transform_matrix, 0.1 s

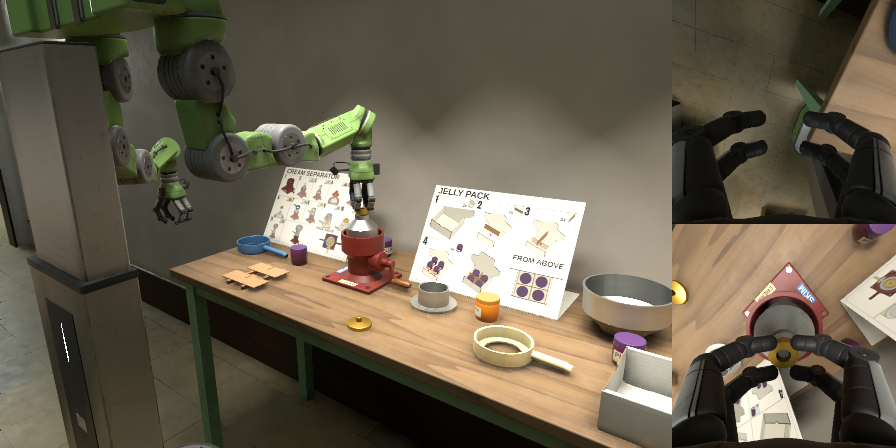R 588 -205 995, 0 -1 -100, 67 74 -1, 12, tips 19 -14 130, 18 14 130, -18 14 130, -18 -14 130. L 383 467 899, 0 0 -100, 26 -97 0, 36, tips 19 26 131, 18 -26 131, -18 -26 131, -18 26 131. Base. Camera -489 -1032 1344, 73 63 -27, 65 -76 -3
right matrix: -0.738 0.675 -0.002 0.588 0.675 0.738 -0.006 -0.205 -0.003 -0.005 -1.000 0.995; gripper: 0.012; thumb: 0.019 -0.014 0.130; index: 0.018 0.014 0.130; middle: -0.018 0.014 0.130; ring: -0.018 -0.014 0.130
left matrix: 0.965 0.261 -0.002 0.383 0.261 -0.965 -0.005 0.467 -0.003 0.004 -1.000 0.899; gripper: 0.036; thumb: 0.019 0.026 0.131; index: 0.018 -0.026 0.131; middle: -0.018 -0.026 0.131; ring: -0.018 0.026 0.131
base: 0.000 0.000 0.000

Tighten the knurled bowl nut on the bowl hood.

right matrix: -0.326 0.945 0.000 0.588 0.945 0.326 -0.002 -0.205 -0.002 -0.001 -1.000 0.994; gripper: 0.000; thumb: 0.019 -0.007 0.127; index: 0.018 0.004 0.125; middle: -0.018 0.004 0.125; ring: -0.018 -0.005 0.125
left matrix: 0.965 0.261 -0.002 0.383 0.261 -0.965 -0.005 0.467 -0.003 0.005 -1.000 0.899; thumb: 0.019 0.026 0.130
